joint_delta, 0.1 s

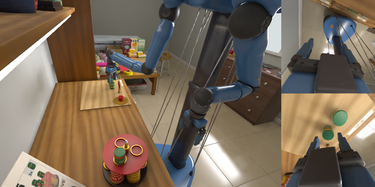R joints 53 8 95 0 -103 4, 321 -540 90, 0 0 -100, -84 -54 0, 62. L joints 0 -46 143 0 -97 0, 165 216 131, 0 0 -100, 0 -100 0, 94. Torso joints 807. Base. Camera 629 516 645, -42 -74 -53, -89 45 8

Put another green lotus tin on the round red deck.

R500499490500511500500 B500500500
